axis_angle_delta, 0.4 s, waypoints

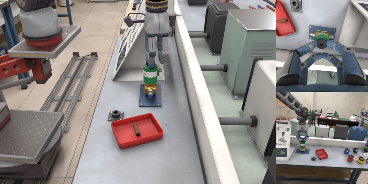R 823 -324 128, 1 -1 -100, -23 97 -1, 21, tips 18 -19 147, 18 19 146, -18 6 141, -18 -5 141. Base. Camera 866 -1019 463, -12 83 -54, 99 13 -2

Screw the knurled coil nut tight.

position: -0.3 -1.5 0.0; rotation: 0.00 -0.01 -1.00 50.0; gripper: 0.7; thumb: 0.0 1.6 -0.6; index: 0.0 -2.1 -0.8; middle: 0.0 -0.6 -0.2; ring: 0.0 0.5 -0.2
